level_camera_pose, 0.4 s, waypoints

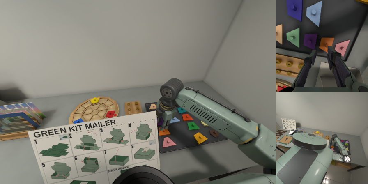R 130 479 301, 0 100 1, 38 1 -92, 33. Base. Camera 1353, 0 64 77, 100 0 0
R533620325500600501538501408033 B500500500

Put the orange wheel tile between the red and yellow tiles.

R538623323500600500538500408033
